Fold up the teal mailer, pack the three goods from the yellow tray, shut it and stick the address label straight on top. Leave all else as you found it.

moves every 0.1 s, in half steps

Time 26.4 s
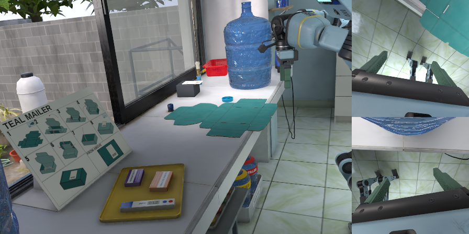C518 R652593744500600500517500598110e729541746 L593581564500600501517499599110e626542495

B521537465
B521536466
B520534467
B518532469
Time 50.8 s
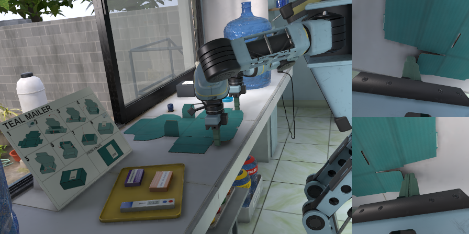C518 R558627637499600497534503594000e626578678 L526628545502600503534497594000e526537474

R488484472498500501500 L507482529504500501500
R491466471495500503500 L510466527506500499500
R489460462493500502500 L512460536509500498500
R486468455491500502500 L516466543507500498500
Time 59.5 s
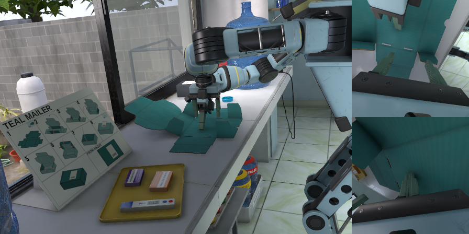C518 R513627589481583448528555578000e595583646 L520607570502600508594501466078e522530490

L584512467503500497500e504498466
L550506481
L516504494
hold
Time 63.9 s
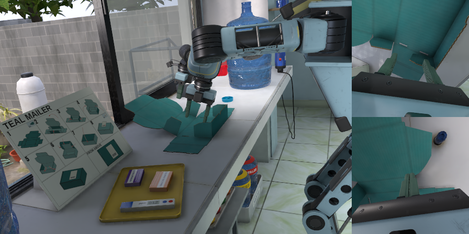C518 R491603639471595510532500595000e582557652 L508610574473596509591529469064e522529496

hold
hold
hold
R497502497
R495502497
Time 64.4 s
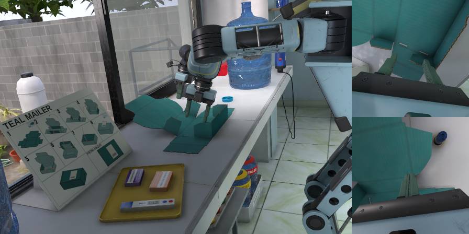C518 R491603639470595510532500595000e582557652 L508610574472596509591529469064e522529496

R497502497
hold
hold
hold
R503526505500504500500e503504503 L501522494502502500509
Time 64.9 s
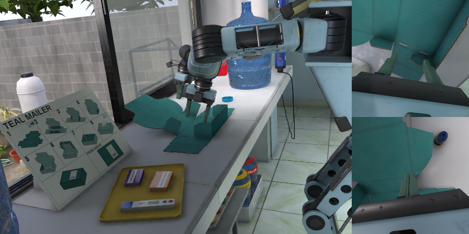C518 R491603638470595510532500595000e582557652 L508610574472596509590529469065e522529496

R508550510500510500500 L497520497502502500516
R511560513500510498500 L494518499502502499500
R512554511500510498500 L499522496
R514530501500506500500
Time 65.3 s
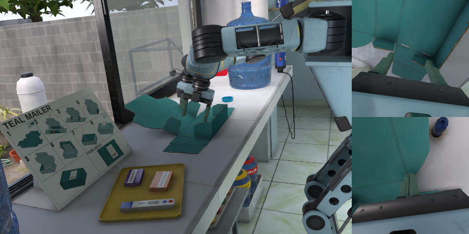C518 R494615641472595512539500592000e584561652 L507609574473596511590529468079e522529495

R520504493 L501520496
R525492490
R525488490
R530484487
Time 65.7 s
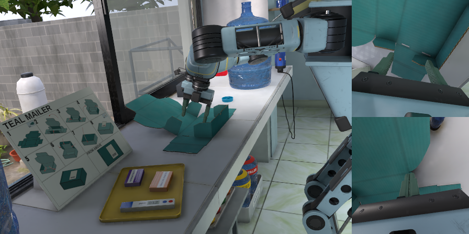C518 R499613639471595512540500592000e588563656 L506609574473596511590529468079e522529496

R537484482
R542488481
R544492480
R546498478e522508526
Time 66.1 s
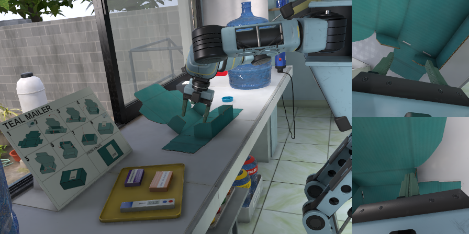C518 R508610635471595513540500592000e593565662 L506609574473596511590529468079e522529495

R548506479
R542518481499500498500 L503518495
R534532486 L503520495499500498500
R522534493 L501526496494500484500
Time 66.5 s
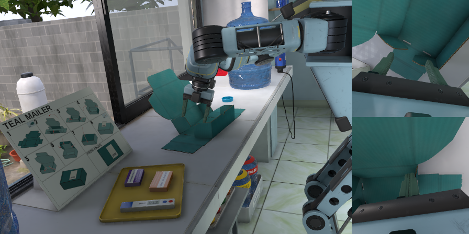C518 R515609631469594513540500592000e597567665 L506609574475596511591527468079e522529496

L501534496489500470500
R503534503 L500538498484500465500
L501538496484500465500
L503532497491500477500
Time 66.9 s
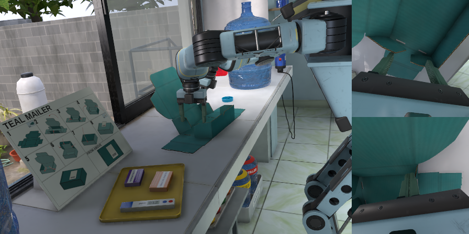C518 R516609631470594513540500592000e597567666 L506613574499600500594501467079e522533502

R505530505
R517508514496500491500
R532488530495500486500
R545488552493500480500
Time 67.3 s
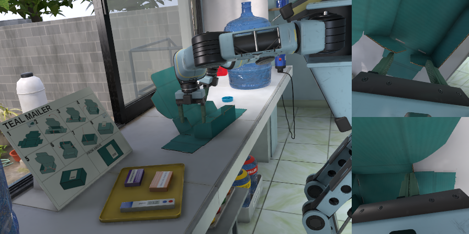C518 R521608635476597510539500592000e599567668 L506613574501600499594499467080e522534503

R558494568490500475500
R565506573488500472500
R562512575490500475500e544488539
R554522575493500480500e545490536
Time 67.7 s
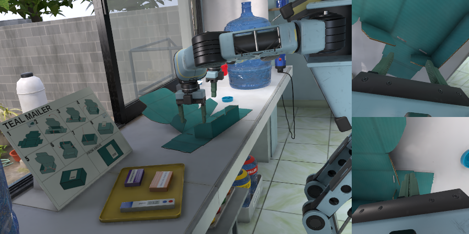C518 R535609651494600502539500592000e608565677 L506613574501600500594499467080e522533503

R548534573494500484500e544498529
R540550572e545506525
R529554567
R517536541
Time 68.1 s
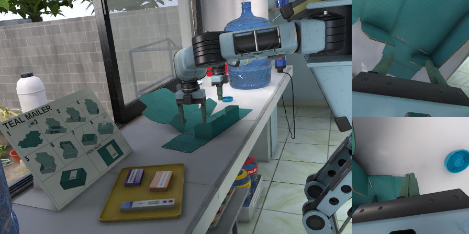C518 R543619665500600500539500592000e618565683 L506613574501600500594499467080e522533503

R505512514
hold
hold
R512484458503510503500
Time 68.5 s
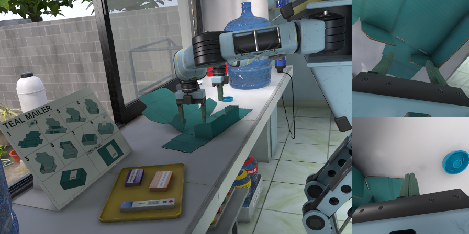C518 R543619665499600500540500592000e619565683 L506613574501600500594499467080e522533503

R524464417504520507500
R528456402506522510500
R526458403504522509500
R520466402504520507500
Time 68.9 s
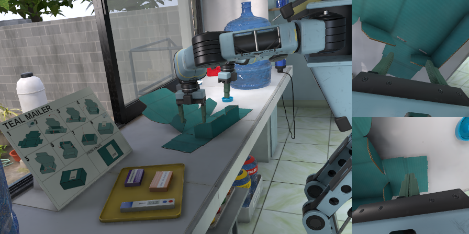C518 R549610644492600505555500584000e619568682 L506613574501600500594499467080e522533503

R512474400504516507500
R498486399504510507500e448512461
R486500404504504507500e440494461
R484512428e454494468
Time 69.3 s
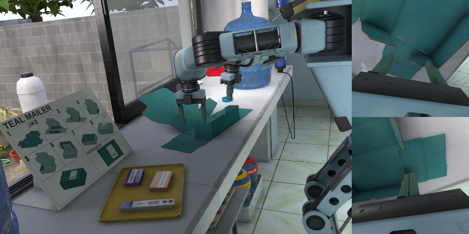C518 R548607623487599510560500580000e608570674 L506613574501600500594499467080e522533503

R490520456
R496528481500500500500
R499530494
hold
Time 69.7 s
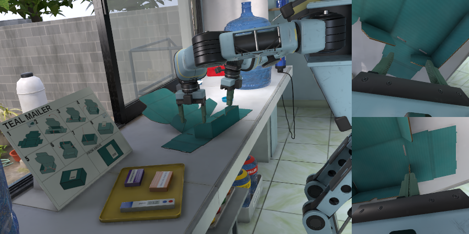C518 R547612619486598511560500580000e606571671 L506613574501600500594499467080e522533503

R498512500 L503518497
L503504497
L503490497503502505495
R500510498 L499478498509504514500
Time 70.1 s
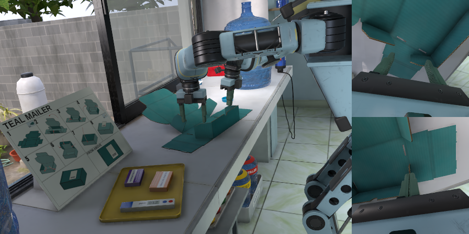C518 R547612619487599511560500580000e606571670 L506611574498600501594502466075e522533502

R503510497 L493472496517506525492e500470459
R505508495 L493476494521508532500
R507508496 L495478495523508532500
L499486498514506520500
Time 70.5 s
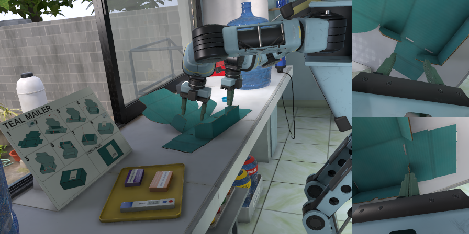C518 R547611619486598511560500580000e606571670 L505606573477596517589527464068e522528491

hold
L500502502500500500500
R504510499
hold
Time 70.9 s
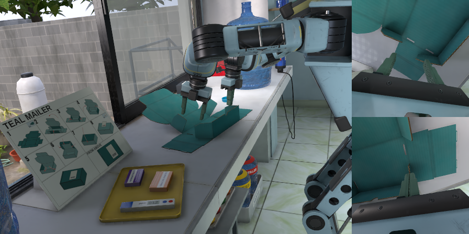C518 R548611619486598511560500580000e606571670 L505606573477596517589528464068e522527490

L501508496498500501496
L502522492490498506500
L502530490488498505500
L501526496
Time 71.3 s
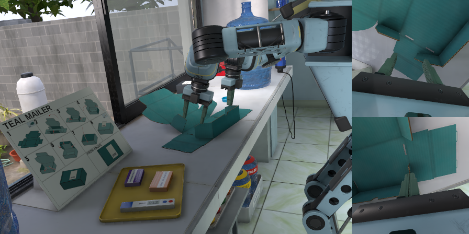C518 R548612619486598511560500580000e606571670 L505610572473596512588529463064e522529492

L500518498
L503516497
R500492502
R497464505497498497500e491478510
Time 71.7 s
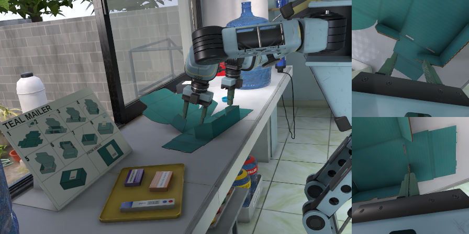C518 R548611619487599511560500580000e606571670 L505610572473596512588529463063e522529493

R481446520487498493510e491460520
R463452541477500486500e498462524
R449468558467498482516
R439480565462494478500
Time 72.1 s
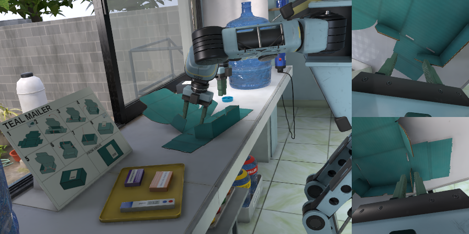C518 R540601628498600491559509580020e605564675 L505610572474596512588529463063e522529493

R437492563463490481508
R442502554466484486500
R449510547472480487508
R460510540478482490500
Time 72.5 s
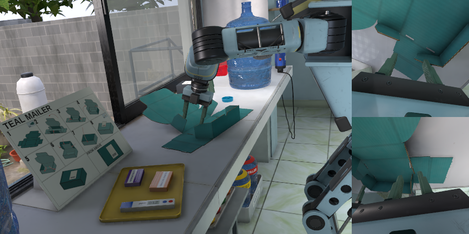C518 R528601639512594467550523583036e599561671 L505610572474596512588529463063e522529493

R469510527485488494500
R476510521489490495500
R478510521491490496500
R478508521491488496500
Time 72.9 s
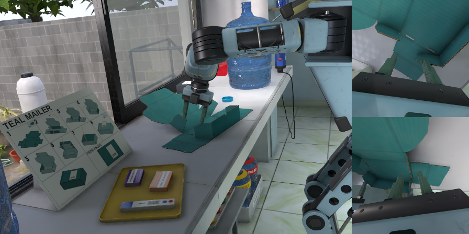C518 R523603644519589459544530585036e591557665 L505610572474596512588529463063e522529493

R477508519489488495500
R479508518491490496500
R489506512495494497500
hold
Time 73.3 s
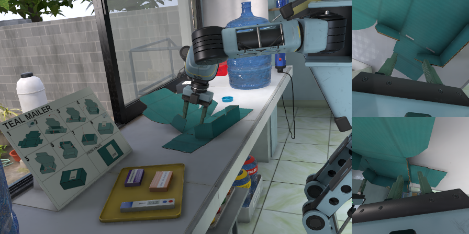C518 R520604647524585454540535585036e582551655 L505610572474596512588529463063e522529493

hold
hold
hold
hold
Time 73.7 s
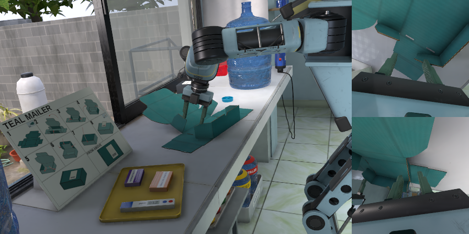C518 R520604647524586454540534585036e582551655 L505610572474596512588529463063e522529493

R500500502
hold
hold
hold
R507518487502502500496
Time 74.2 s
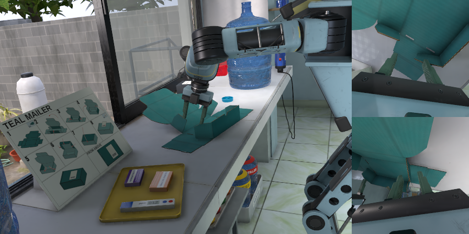C518 R520604647524586454540534585036e582551655 L505610572474596512588529463063e522529493

R514536477502504499492
R517544471
R515540471502502499496
R515542471502504499500
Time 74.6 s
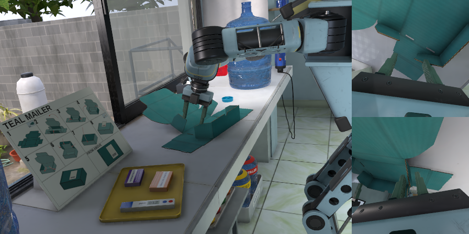C518 R523612642524586456542532585024e587559658 L505610572474596512588529463063e522529493

R514538475502504499500
R510524484
hold
hold
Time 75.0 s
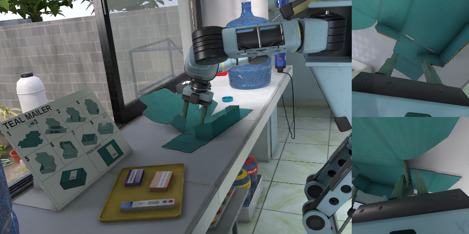C518 R526617638524587456544530585024e590564659 L505610572474596512588529463063e522529493

R498500500500500500476
hold
hold
hold
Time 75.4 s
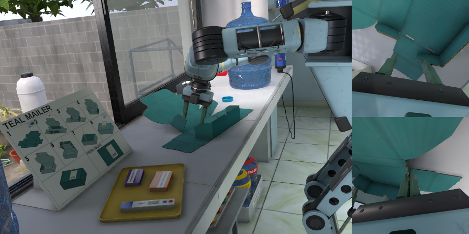C518 R525617638524587456544531585002e590564659 L505610572474596512588529463063e522529493

hold
hold
R496498499507500506500
R493498496516498512500e514498520
R488498491524498518500
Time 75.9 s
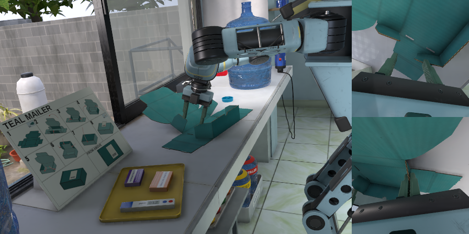C518 R525617637520590461542528587002e591564661 L505610572474596512588529463064e522529493

R487498487529500524500
R485498484532500530500
R486500480533498535500
R487504478532500537500
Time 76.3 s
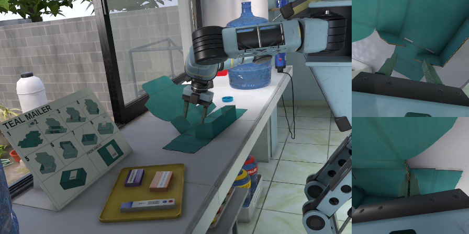C518 R522617635499599486538513592002e596565666 L505610572474596512588529463064e522529493

R487506476530500538500
R487508476526500537500
R487510476524500537500
R489512477520502536500e514518501
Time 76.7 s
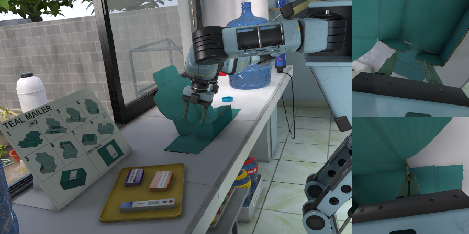C518 R519617631470595510538502593002e600568668 L506610571474596511588528462064e522529493

R489514477518502535500e513518499
R491514479513500530500
R492512482509498523500
R495510486505498514500
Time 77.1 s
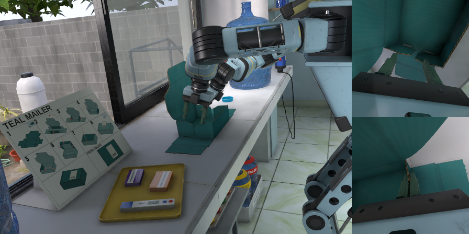C518 R517619629449583523540499591002e603572668 L506610571474596511588528462064e522529493

hold
hold
hold
L498520501495500486500
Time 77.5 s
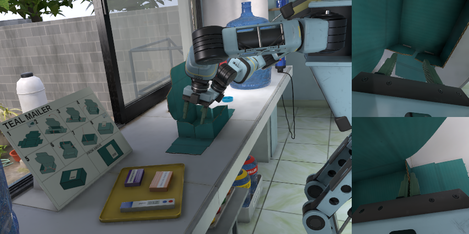C518 R517619629447581524541499591002e603573668 L506610571474596511588528462064e522529493

L500526502488500472500
L502528500486502466500
L502526500487502468500
L502520500493502480500e501512523
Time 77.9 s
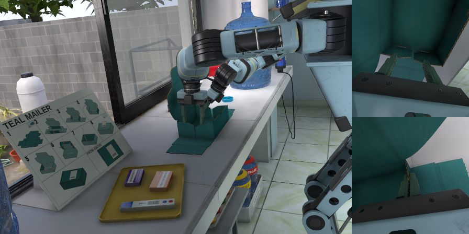C518 R517619628447581524540499591002e603573667 L506613572498600501591503459064e522532499

R499506496497498497522
R500504498
R502498500497498495528 L500518498
R516472504
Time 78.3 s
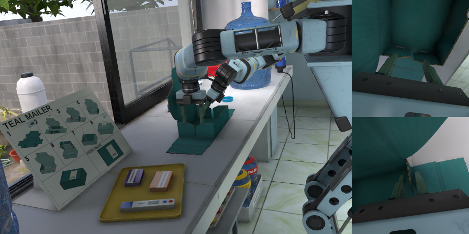C518 R517619628447582523540500592031e603573668 L506613572499600500591501459064e522532500

R529446499500496498507
R533442498504486491500
R533454502507474481508
R529468507511456470500e495450528 L500518498
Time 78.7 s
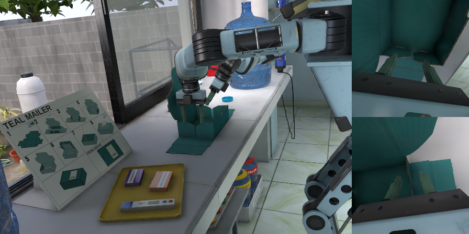C518 R524607627450585519530496595046e605567673 L506613572499600500591501459064e522532500

R528482513516440461507
R522492518516432461500
R516500518513430462506
R512508517510428467500
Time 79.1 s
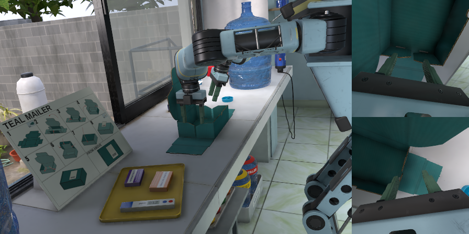C518 R530605630469595510478483596059e604557677 L506613572499600500591501459064e522532500

R508512518507424471505
R505516520505424472500
R505518520504422474506
R507518520504422474500
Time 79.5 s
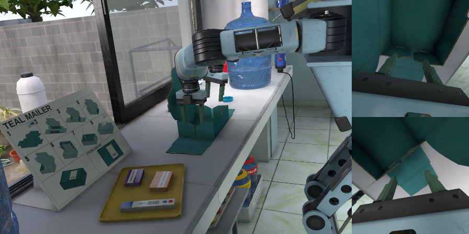C518 R532608634488599501427491567070e603554678 L506613572499600500591501459064e522532500

R505514522504428476500
R503510515502456484500
R499506504501484494500e493492496
hold
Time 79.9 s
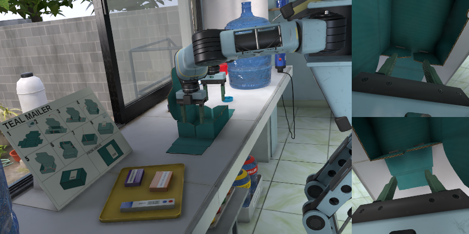C518 R533610637500600500408500539070e600552676 L506613572499600500591501459064e522532500

hold
R507508520500536500486
R515514541500570500472
R519518550499582498500
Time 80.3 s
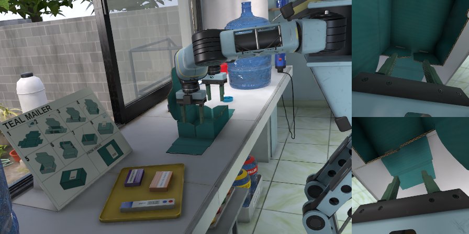C518 R535611641500600500420500561049e603553678 L506613572499600501591501459064e522532500

R517518549499582498479
R515518549500582500500e530506520
R515516547500582500486e530502520
R517516547500582498500
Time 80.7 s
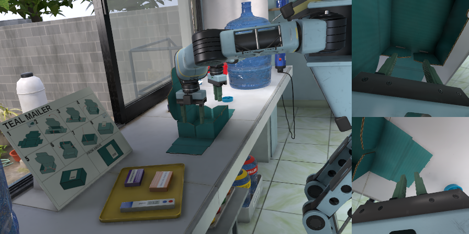C518 R539614652500600500471500596014e610555683 L506613572499600500591501459064e522532500

R517516547500582498486
R515518547500582500500
R514516545500578500500
R509510529500548500500
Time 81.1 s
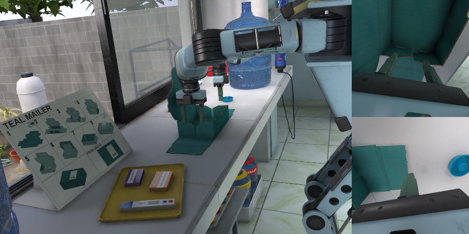C518 R543618662500600500531500595000e617557686 L506613572499600500591501459064e522532500

R502504511500516500500
hold
hold
R498538501502498499500
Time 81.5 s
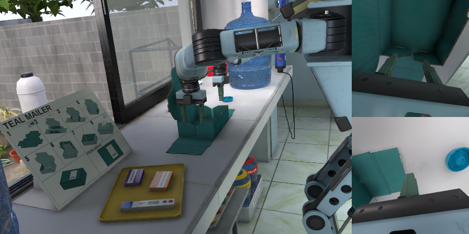C518 R543618663500600500538500592000e617557686 L506613572499600501591501459064e522532500

R498568501e491520487 L500518498499500496500
R496558499505500497500 L502516499
R495528495 L503516497497500495500
R493512486
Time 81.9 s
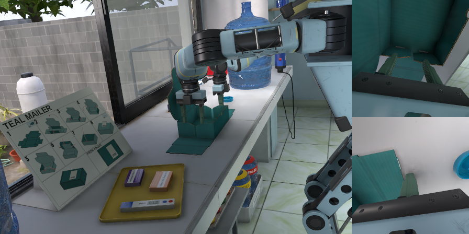C518 R543629663501600503538497593000e615561683 L506613572500600500591500459064e522532500

R493506480
R493506480
R495506488
L500516498
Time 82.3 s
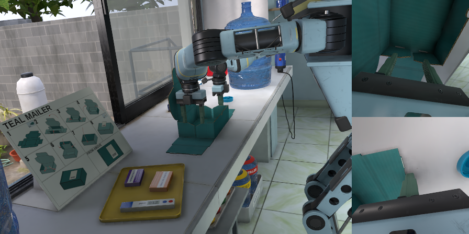C518 R542628661502600504538496592000e614561682 L506613572500600500591500459064e522532501

hold
R496504493
R496492493
R496478493
R494464490
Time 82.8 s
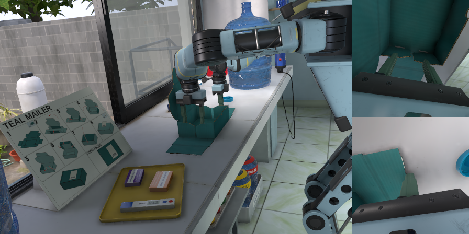C518 R542626661502600504538496592000e614560683 L506613572500600500591499459064e522532500

R491460486
R489460479
R486462472
R484468465
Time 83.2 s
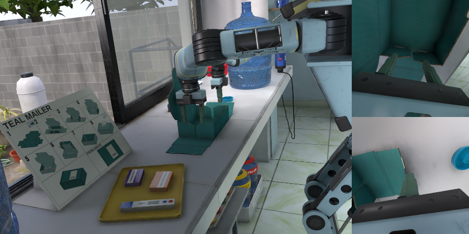C518 R541619658502600504538496592000e612558683 L506613572500600499591500459064e522532501

R481472460
R480478456
R482488456
R487498470
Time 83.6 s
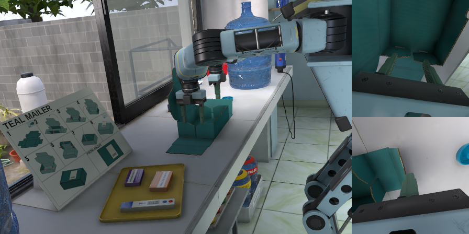C518 R538612651502600504538496592000e608556680 L506612572500600500591500459064e522532501

R494504490
R507494522496498501500e519488517
R517484549493498502500
R524508563495500503500
